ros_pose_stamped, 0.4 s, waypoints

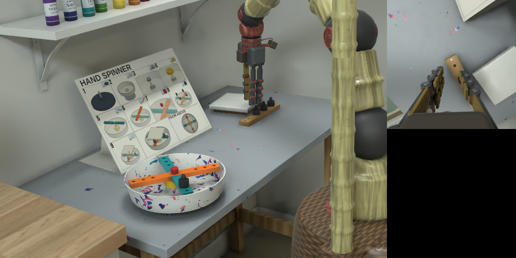R 631 -280 100, 8 -2 -100, 96 -27 8, 36. Base. Camera -615 1110 703, 70 -63 -35, -69 -72 -8
pose: {position: {x: 0.6312, y: -0.2799, z: 0.1005}, orientation: {x: 0.798, y: 0.602, z: 0.024, w: 0.032}}
gripper: {position: 0.0357}
base: {forward: 0.0000, left: 0.0000, turn_left: 0.000}

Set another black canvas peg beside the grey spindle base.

pose: {position: {x: 0.6553, y: -0.3305, z: 0.0704}, orientation: {x: 0.810, y: 0.586, z: 0.001, w: 0.007}}
base: {forward: 0.0001, left: 0.0000, turn_left: 0.001}
